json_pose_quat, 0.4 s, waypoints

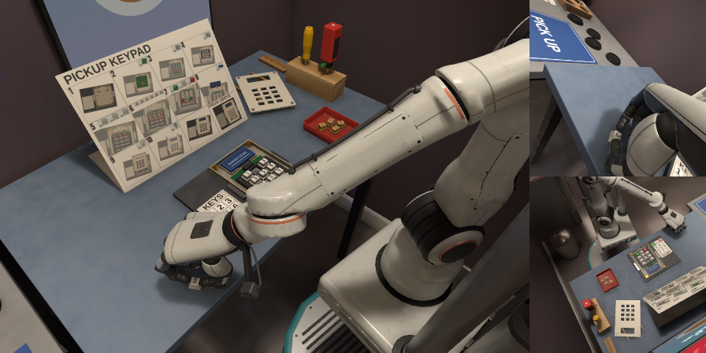R 302 425 868, 6 6 -100, 74 67 8, 6, tips 24 47 154, 25 86 157, 9 62 105, -14 57 94, -30 55 85. Base. Camera -52 531 1542, 54 -43 -73, -61 -79 1
{"arm": {"position": [0.302, 0.425, 0.868], "rotation": [0.014, 0.403, 0.914, 0.038], "gripper": 0.006, "thumb": [0.024, 0.047, 0.154], "index": [0.025, 0.086, 0.157], "middle": [0.009, 0.062, 0.105], "ring": [-0.014, 0.057, 0.094], "little": [-0.030, 0.055, 0.085]}, "base": [0.000, 0.000, 0.000]}

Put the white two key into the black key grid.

{"arm": {"position": [0.302, 0.425, 0.872], "rotation": [0.015, 0.407, 0.913, 0.039], "gripper": 0.002, "thumb": [0.025, 0.049, 0.153], "index": [0.025, 0.082, 0.156], "middle": [0.009, 0.062, 0.101], "ring": [-0.014, 0.057, 0.090], "little": [-0.030, 0.056, 0.082]}}
